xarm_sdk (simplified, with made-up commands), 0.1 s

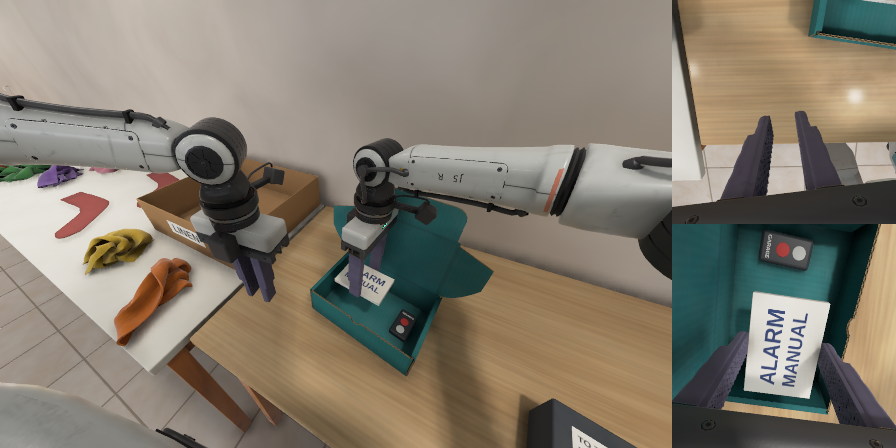R 471 83 119, -1 -1 -100, -97 26 1, 75. L 337 249 162, 0 0 -100, 0 -100 0, 25. Base. Camera 151 31 511, 74 28 -61, 36 -93 0
right.set_servo_cartesian([470.5, 82.7, 119.2, 179.4, -0.6, -105.1])
right.set_gripper_position(495)
left.set_servo_cartesian([337.1, 249.3, 161.9, -179.8, -0.2, 0.0])
left.set_gripper_position(163)
base.move(0.0, 0.0, 0.0)

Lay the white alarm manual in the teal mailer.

right.set_servo_cartesian([478.7, 97.6, 80.2, 179.8, -0.2, -105.7])
right.set_gripper_position(468)
left.set_servo_cartesian([337.0, 249.3, 161.9, -179.9, -0.2, 0.0])
